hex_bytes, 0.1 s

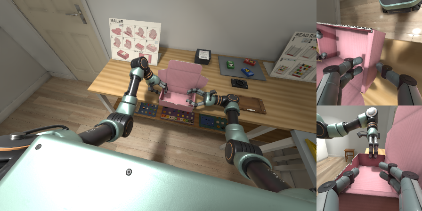R 192 543 414, -97 7 22, 21 -11 97, 42, tips 0 -30 146, 12 28 147, -12 30 147. L 25 565 469, 52 85 -8, -84 52 15, 28, tips 0 23 145, 12 -22 146, -12 -22 147. Base. Head 13 57. Camera 619, 0 84 54, 100 0 0

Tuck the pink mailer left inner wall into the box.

800800800800800800AA98008008008008008008007F97F28027F57CB9707DF7CFC47800800800800800800800800800800800800800800
